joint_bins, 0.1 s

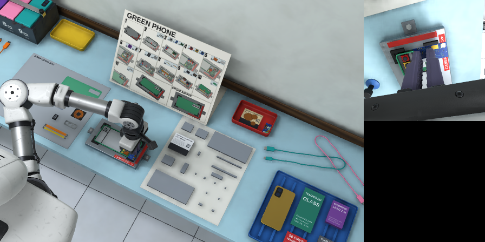R joints -47 109 82 123 69 86 13, 612 -120 67, -1 -1 -100, -100 -1 1, 8. Torso joints 504. Base. Camera -42 -581 1627, 46 21 -86, 47 -88 4

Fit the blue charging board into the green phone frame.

128 128 128 128 128 128 128 12 128 128 131 128
